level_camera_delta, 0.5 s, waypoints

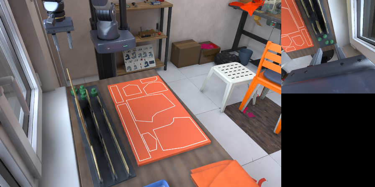R -344 374 840, 0 100 0, -92 0 -38, 44. Base. Camera 1450, 0 61 79, 100 0 0

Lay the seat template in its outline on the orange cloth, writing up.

R550546379499499500500 B500500500
